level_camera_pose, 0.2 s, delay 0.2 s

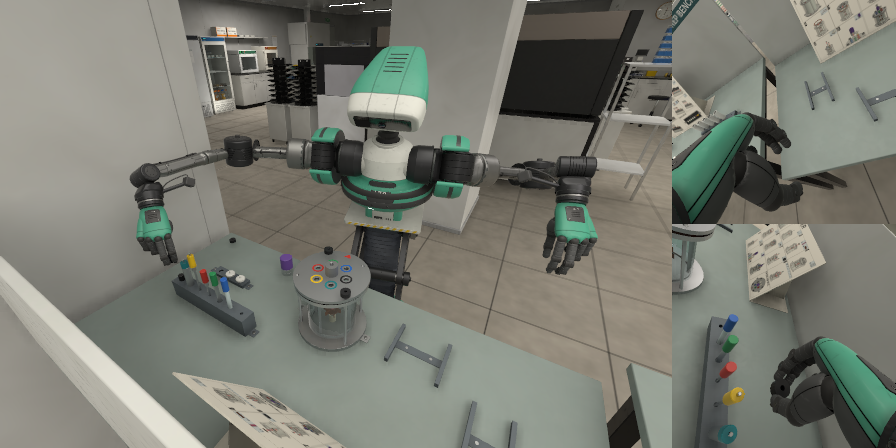R -450 487 660, -1 100 -1, 43 -1 -90, 17, tips 15 31 124, 23 62 125, 6 64 125, -10 43 56, -22 42 51. L 502 440 570, -1 100 0, 29 0 96, 46, tips 15 -16 124, 24 -77 125, 6 -77 125, -10 -40 66, -22 -39 60. Base. Camera 703, 0 51 86, 100 1 0
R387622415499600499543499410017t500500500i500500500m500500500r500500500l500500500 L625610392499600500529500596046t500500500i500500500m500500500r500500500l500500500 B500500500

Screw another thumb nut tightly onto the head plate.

R412611407499600499570500429002t500514495i500495499m500491497
